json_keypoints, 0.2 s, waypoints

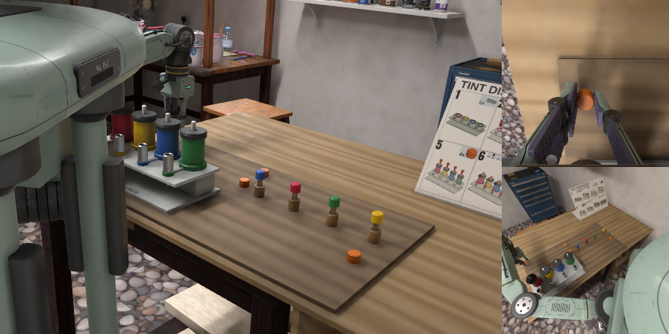R 854 -82 56, 0 0 -100, -57 -82 0, 22. Base. Camera -534 -393 498, 93 6 -36, 9 -99 6
{"arm": {"points": [853.9, -82.7, 176.3, 866.0, -65.0, 56.4, 842.2, -99.5, 56.2]}, "base": [0.0, 0.0, 0.000]}

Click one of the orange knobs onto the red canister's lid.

{"arm": {"points": [792.4, -51.7, 245.4, 801.8, -38.5, 125.4, 783.5, -65.3, 125.5]}, "base": [-0.1, 0.0, 0.000]}
